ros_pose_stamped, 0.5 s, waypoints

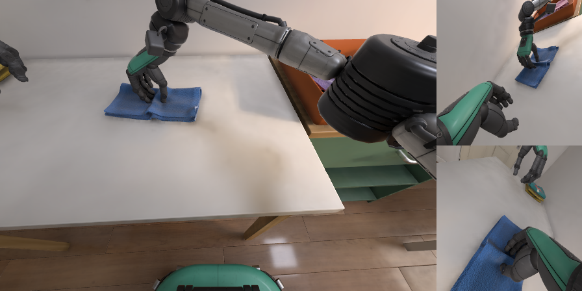R 603 175 820, 0 1 -100, 10 100 1, 25, tips 15 24 125, 21 65 126, 4 64 125, -12 63 122, -27 69 110. L 525 415 917, 9 -7 -99, -81 58 -11, 32, tips 15 -23 124, 21 -70 125, 4 -70 125, -13 -71 122, -28 -72 109. Base. Head 0 32. Camera 245 0 1086, 59 0 -80, 0 -100 0
right_pose: {position: {x: 0.6035, y: 0.1747, z: 0.8197}, orientation: {x: 0.049, y: 0.999, z: 0.004, w: 0.002}}
right_gripper: {position: 0.0251}
right_thumb: {thumb_x: 0.0148, thumb_y: 0.0241, thumb_z: 0.1247}
right_index: {index_x: 0.0212, index_y: 0.0646, index_z: 0.1257}
right_middle: {middle_x: 0.0039, middle_y: 0.0637, middle_z: 0.1253}
right_ring: {ring_x: -0.0125, ring_y: 0.0633, ring_z: 0.1218}
right_little: {little_x: -0.0275, little_y: 0.0685, little_z: 0.1096}
left_pose: {position: {x: 0.5252, y: 0.4145, z: 0.9170}, orientation: {x: -0.458, y: 0.887, z: -0.052, w: 0.023}}
left_gripper: {position: 0.0321}
left_thumb: {thumb_x: 0.0150, thumb_y: -0.0233, thumb_z: 0.1243}
left_index: {index_x: 0.0207, index_y: -0.0705, index_z: 0.1254}
left_middle: {middle_x: 0.0039, middle_y: -0.0703, middle_z: 0.1252}
left_ring: {ring_x: -0.0128, ring_y: -0.0706, ring_z: 0.1217}
left_little: {little_x: -0.0276, little_y: -0.0725, little_z: 0.1091}
base: {forward: 0.0000, left: 0.0000, turn_left: 0.000}
head: {pan: -0.001, tilt: 0.559}

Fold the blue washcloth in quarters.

right_pose: {position: {x: 0.6039, y: 0.1743, z: 0.8160}, orientation: {x: 0.049, y: 0.999, z: 0.003, w: 0.001}}
right_gripper: {position: 0.0046}
right_thumb: {thumb_x: 0.0148, thumb_y: 0.0355, thumb_z: 0.1240}
right_index: {index_x: 0.0213, index_y: 0.0528, index_z: 0.1251}
right_middle: {middle_x: 0.0039, middle_y: 0.0545, middle_z: 0.1254}
right_ring: {ring_x: -0.0125, ring_y: 0.0521, ring_z: 0.1219}
right_little: {little_x: -0.0276, little_y: 0.0570, little_z: 0.1096}
left_pose: {position: {x: 0.5260, y: 0.4147, z: 0.9169}, orientation: {x: -0.458, y: 0.887, z: -0.052, w: 0.023}}
left_thumb: {thumb_x: 0.0150, thumb_y: -0.0228, thumb_z: 0.1246}
left_index: {index_x: 0.0211, index_y: -0.0710, index_z: 0.1258}
left_middle: {middle_x: 0.0039, middle_y: -0.0702, middle_z: 0.1251}
left_ring: {ring_x: -0.0127, ring_y: -0.0710, ring_z: 0.1220}
left_little: {little_x: -0.0276, little_y: -0.0727, little_z: 0.1091}
